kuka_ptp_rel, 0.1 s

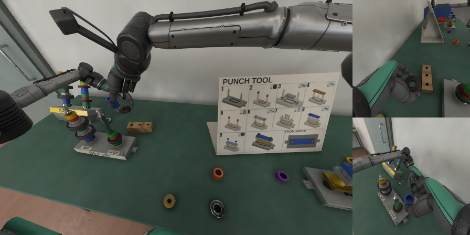R joints 123 -1 -95 86 93 -45 73, 408 285 250, -27 41 -87, 85 53 -1, 15, tips 16 26 124, 16 66 125, 6 45 62, -10 43 56, -22 42 51. L joints 97 56 -96 47 140 -88 -53, 543 379 101, -39 -32 -87, -64 77 0, 32, tips 15 -14 124, 15 -76 125, 6 -45 63, -10 -42 56, -22 -42 51. Torso joints 211. Base. Head 13 33. Camera 159 21 445, 71 19 -67, 23 -97 -4

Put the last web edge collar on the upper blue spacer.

R: PTP_REL {A1 -0.84, A2 -1.91, A3 0.96, A4 -2.34, A5 0.29, A6 -0.80, A7 -1.48}
R: GRIP(0.6)
L: PTP_REL {A1 0.03, A2 0.16, A3 0.00, A4 0.25, A5 -0.01, A6 0.07, A7 0.06}
L: GRIP(16.8)
